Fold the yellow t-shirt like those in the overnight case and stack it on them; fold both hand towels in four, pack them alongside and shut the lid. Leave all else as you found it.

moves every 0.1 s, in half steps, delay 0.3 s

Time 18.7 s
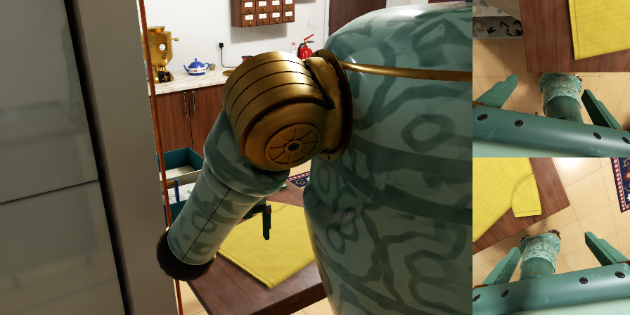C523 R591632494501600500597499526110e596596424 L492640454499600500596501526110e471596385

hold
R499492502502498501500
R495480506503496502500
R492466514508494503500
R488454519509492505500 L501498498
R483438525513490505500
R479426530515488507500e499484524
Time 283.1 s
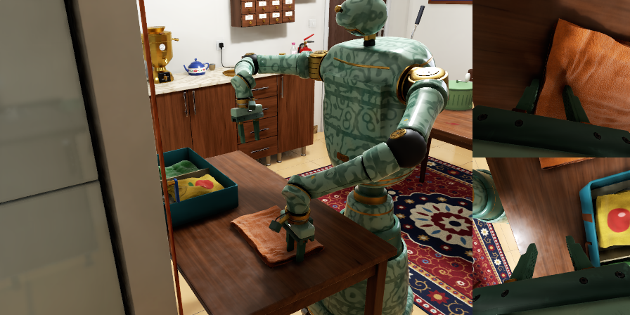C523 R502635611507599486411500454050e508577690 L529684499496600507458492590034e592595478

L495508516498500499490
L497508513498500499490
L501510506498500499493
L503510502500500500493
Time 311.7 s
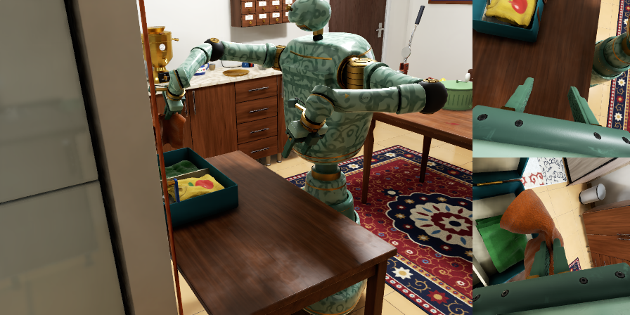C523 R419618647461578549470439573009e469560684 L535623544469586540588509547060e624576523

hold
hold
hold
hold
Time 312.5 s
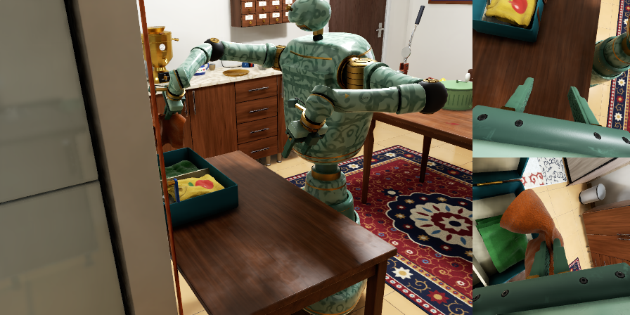C523 R419618647461578549470439573009e469560684 L535623544469586540588509547060e624576523

R483500528
R480500532
R478500538
R474500543
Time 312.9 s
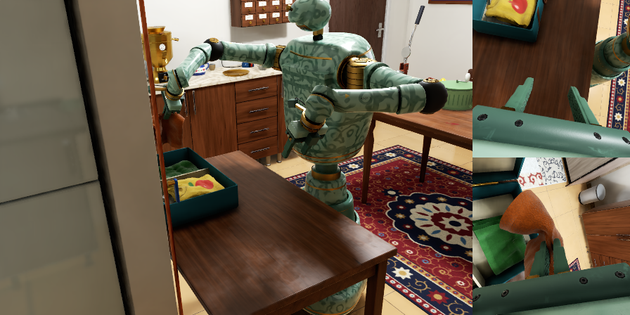C523 R417618651461578549470439573009e468560688 L535623544469586540588509547060e624576523

R474500543
R475502541
R475502541
R475500541502502501500
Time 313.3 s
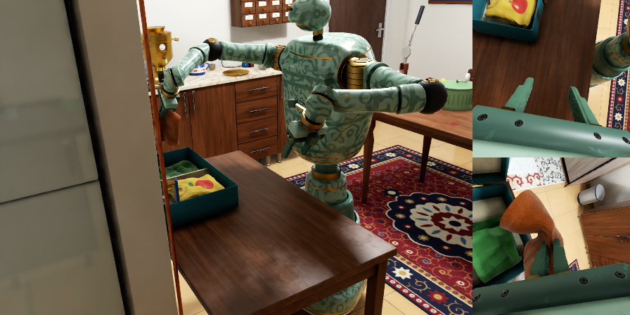C523 R411618659461578549470439573009e467561695 L535623544469586540588509547060e624576523

R475500539
R475502539
R478508534
R490520520
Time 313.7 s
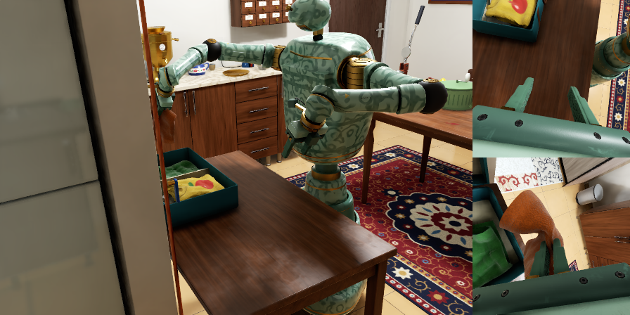C523 R406619668462578549471439574009e466562700 L535623544469586540588509547060e624576523

R499534504
R504542495
R507542488
R513534477499500502500
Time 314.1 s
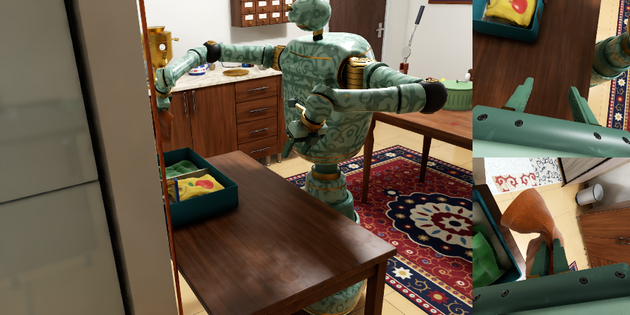C523 R403624673462578550471439574009e465566703 L535623544469586540588509547060e624576523

R517526468497500500500
R521522463
R521520463498500499500
R524522463
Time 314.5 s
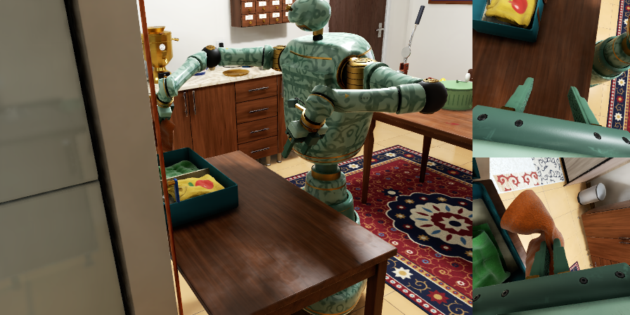C523 R405632668462579549471440574009e465570699 L535623544469586540588509547060e624576523

R523522464498500499500
R521522463
R521522463498500499500
R521524463494498498500
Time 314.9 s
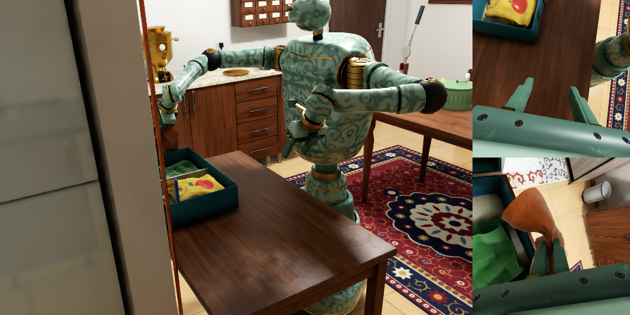C523 R410637660462580547470441575009e466572693 L535623544469586540588509547060e624576523

R522526462492498497500
R522526462491498495500
R521526463491498495500
R521526463489498494500
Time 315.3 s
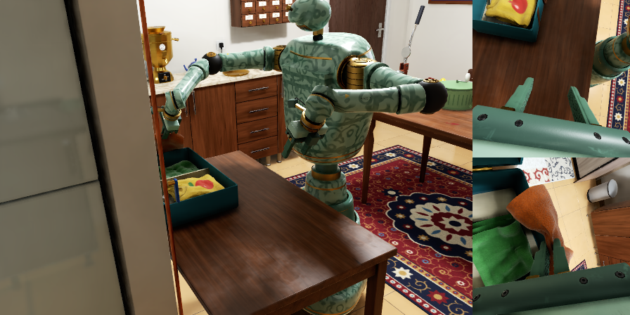C523 R414642651464582544468444577009e466575688 L535623544469586540588509547060e624576523

R521528463489498494500
R519526466487498495500
R519524469487498495500
R517524472486498492500
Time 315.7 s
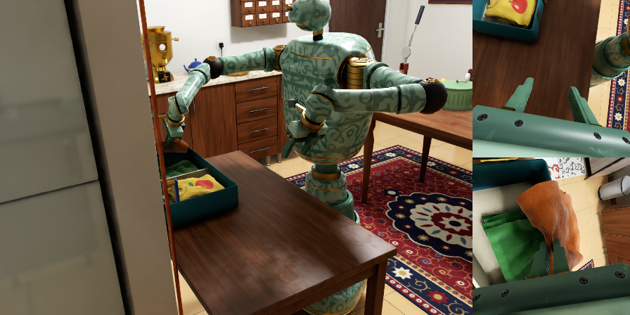C523 R419648643466586538465451580008e468579684 L535623544469586540588509547060e624576523

R514524475485498490500
R513524477483498492500e499508504
R513522477485498493500
R513520477483498492500
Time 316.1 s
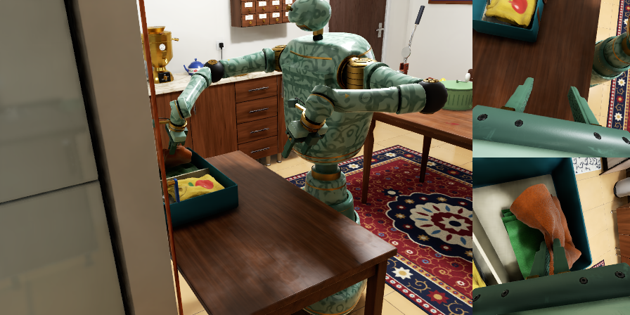C523 R422654637471591529462461584008e468582683 L535623544469586540588509547060e624576523

R513522480483498492500
R510524485485496490500
R506524489485498490500
R505524494483498492500
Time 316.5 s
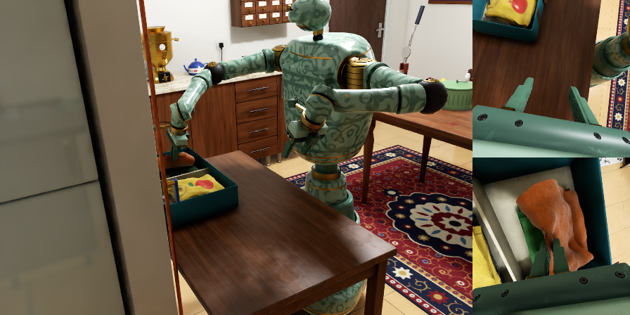C523 R425659632475595518459473587008e468585684 L535623544469586540588509547060e624576523

R502522497485498493500
R502518497485498493500
R502514497487498495500
R503510500491498495500
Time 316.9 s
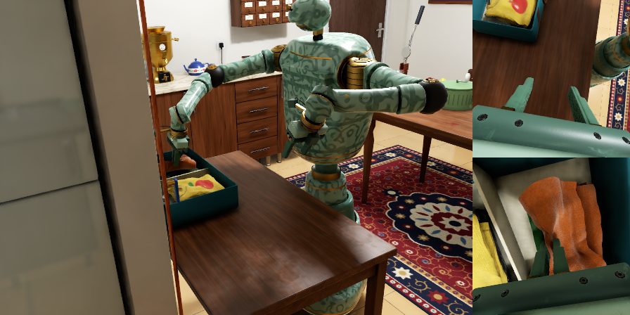C523 R426665630481598507456485588008e468589687 L535623544469586540588509547060e624576523

R503508500494498495500
R501504498495500496500
hold
hold
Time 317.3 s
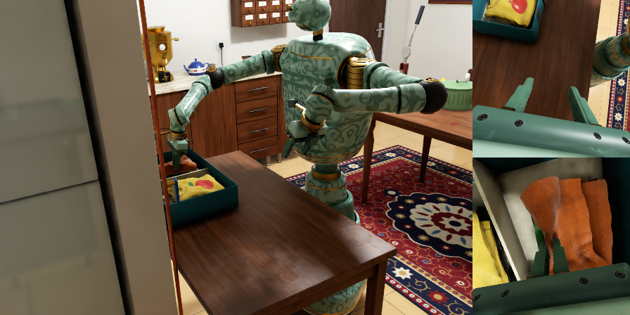C523 R426668630484599500454492588008e468591690 L535623544469586540588509547060e624576523

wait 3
R501498498
hold
hold
R503500500
hold
hold
